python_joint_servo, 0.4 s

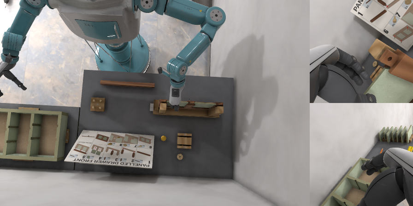R joints 38 39 -3 141 16 -115 113, 486 -339 1165, 78 29 -55, 26 -96 -13, 96, tips 15 -12 123, 21 106 124, 4 106 125. L joints 54 80 -45 122 53 -70 35, 476 402 1040, 8 21 -97, -100 7 -6, 27, tips 15 -26 125, 24 -68 125, 6 -68 125. Torso joints 330. Base. Camera 637 298 2244, -12 0 -99, -5 100 0
right.servo_j([0.662, 0.685, -0.053, 2.460, 0.281, -2.006, 1.977])
right.gripper.move(0.096)
right.move_thumb(0.015, -0.012, 0.123)
right.move_index(0.021, 0.106, 0.124)
right.move_middle(0.004, 0.106, 0.125)
left.servo_j([0.943, 1.404, -0.777, 2.134, 0.931, -1.217, 0.611])
left.gripper.move(0.027)
left.move_thumb(0.015, -0.026, 0.125)
left.move_index(0.024, -0.068, 0.125)
left.move_middle(0.006, -0.068, 0.125)
torso.move(0.330)
base.move(0.000, 0.000, 0.000)

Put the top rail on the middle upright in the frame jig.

left.servo_j([0.958, 1.525, -0.730, 2.216, 1.185, -1.040, 0.273])
left.gripper.move(0.040)
left.move_thumb(0.015, -0.020, 0.125)
left.move_index(0.024, -0.075, 0.125)
left.move_middle(0.006, -0.075, 0.125)
